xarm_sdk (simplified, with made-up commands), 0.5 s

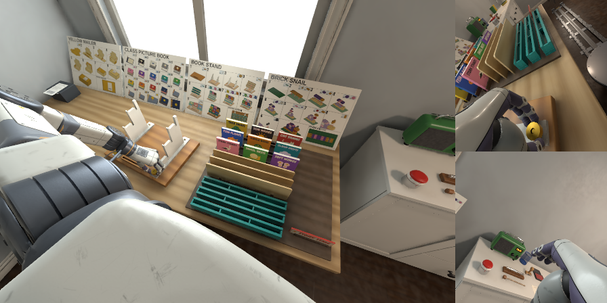R 501 -405 378, 53 0 -85, 85 0 53, 96, tips 15 -12 123, 21 106 124, 4 106 125, -13 107 122, -28 104 102. L 262 560 49, 0 -1 -100, -54 84 -1, 24, tips 16 -26 124, 23 -65 125, 6 -66 125, -10 -40 59, -22 -40 53. Base. Head 37 52. Camera 109 45 751, 49 36 -79, 60 -80 0
right.set_servo_cartesian([500.9, -405.0, 377.7, 147.9, 0.1, 90.0])
right.set_gripper_position(850)
right.move_thumb(15.0, -12.1, 123.0)
right.move_index(21.1, 105.7, 124.2)
right.move_middle(4.0, 106.4, 125.3)
right.move_ring(-12.5, 106.8, 121.6)
right.move_little(-28.1, 104.4, 102.2)
left.set_servo_cartesian([262.3, 559.8, 49.4, -179.5, -0.2, -147.5])
left.set_gripper_position(216)
left.move_thumb(16.3, -26.0, 123.8)
left.move_index(23.3, -64.8, 124.5)
left.move_middle(6.3, -65.9, 124.6)
left.move_ring(-9.9, -40.5, 58.6)
left.move_little(-21.8, -40.2, 53.2)
base.move(0.0, 0.0, 0.0)
head.move(36.5, 52.4)

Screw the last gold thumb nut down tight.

right.set_servo_cartesian([501.4, -404.9, 377.2, 148.0, 0.3, 90.1])
right.move_thumb(14.9, -12.0, 123.1)
right.move_index(21.1, 105.6, 124.2)
right.move_middle(3.9, 106.3, 125.3)
right.move_ring(-12.6, 106.7, 121.6)
left.set_servo_cartesian([261.3, 560.3, 49.3, -179.9, -0.2, -123.0])
left.set_gripper_position(185)
left.move_thumb(18.0, -29.8, 123.4)
left.move_index(23.1, -64.2, 124.3)
left.move_middle(6.3, -66.2, 124.7)
left.move_ring(-10.0, -40.4, 58.5)
left.move_little(-21.4, -40.2, 53.4)
base.move(-0.1, 0.1, 0.0)
